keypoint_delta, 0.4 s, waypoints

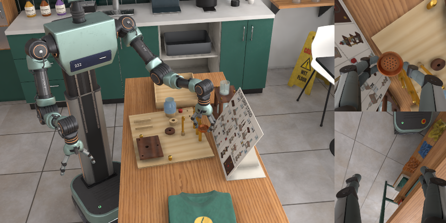R -462 1114 1255, 0 100 0, 83 0 57, 126, tips 0 -75 146, 12 74 147, -12 74 147. L 143 1091 1497, 0 100 0, -91 0 40, 50, tips 0 35 145, 12 -32 146, -12 -32 146. Base. Camera 1230, -2 55 83, 100 4 0

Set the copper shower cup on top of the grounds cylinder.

R500500500 L572406618511501487488500509t500484497i500512497m500514497 B500500500
